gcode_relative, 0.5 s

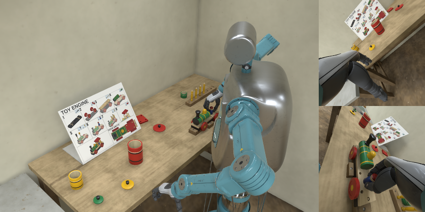R 186 -412 72, 4 -1 -100, 92 38 3, 15, tips 15 31 124, 21 63 125, 4 60 125. L 285 375 108, 1 0 -100, -89 45 -1, 96, tips 15 12 123, 21 -106 124, 4 -106 125. Base. Camera 118 1194 1092, 20 -82 -53, -97 -23 -1

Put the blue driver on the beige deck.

T1 G91 G1 X0.0 Y0.0 Z0.0 A0.0 B0.0 C0.0 S24.3
T1 M100 (thumb) -1.1 -12.1 2.2
T1 M100 (index) 0.0 9.7 1.9
T1 M100 (middle) -0.1 5.5 0.2
